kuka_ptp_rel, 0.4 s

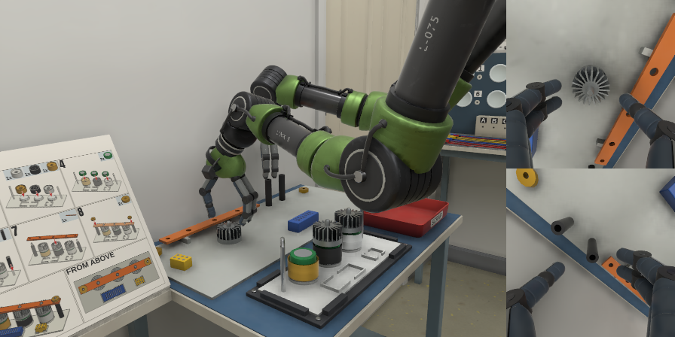R joints -14 30 75 -33 -81 -126, 694 -137 104, 0 0 -100, -74 67 0, 62, tips 0 -40 145, 12 39 147, -12 39 147. L joints -17 15 90 -19 -69 -150, 619 95 60, 0 0 -100, 98 20 0, 70, tips 0 44 146, 12 -43 146, -12 -43 146. Torso joints 650. Base. Camera 2 701 375, 64 -73 -24, -75 -66 -4

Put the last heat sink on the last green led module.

R: GRIP(63.2)
L: PTP_REL {A1 -0.02, A2 -0.24, A3 -3.84, A4 -1.06, A5 3.81, A6 1.35}
L: GRIP(54.6)
L: SET_thumb({thumb_x 0.0, thumb_y -6.6, thumb_z -0.6})
L: SET_index({index_x 0.0, index_y 4.6, index_z 0.0})
L: SET_middle({middle_x 0.0, middle_y 5.5, middle_z 0.0})
